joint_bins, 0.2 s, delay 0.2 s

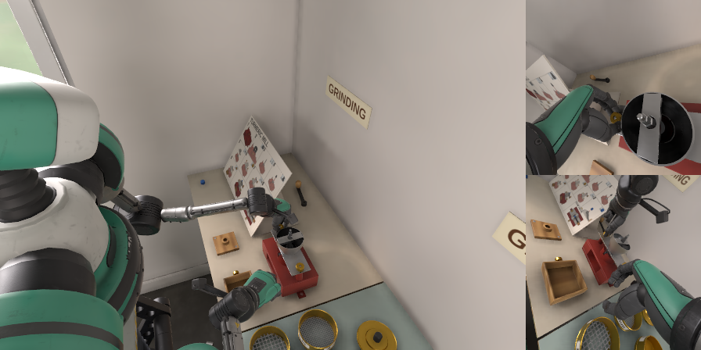R joints 50 45 -92 124 8 -51 60, 342 6 139, 14 10 -98, 75 63 18, 35, tips 15 22 124, 23 72 125, 7 72 125, -10 41 66, -21 39 60. L joints 11 15 -20 101 -13 -85 56, 485 226 122, 0 1 -100, -80 -60 0, 16, tips 15 -31 124, 23 -61 125, 6 -63 125, -10 -41 57, -22 -41 51. Torso joints 407. Base. Camera 220 -404 906, 24 73 -64, 94 -33 -2

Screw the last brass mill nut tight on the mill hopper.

128 129 128 128 128 129 128 94 128 128 128 128 128 128 128 128 128 128 128 128 128 128 128 126 134 128 131 141 137 112 2 129 124 125 128 130 126 127 130 126 128 128 128 128 128 128 128 128 128 128
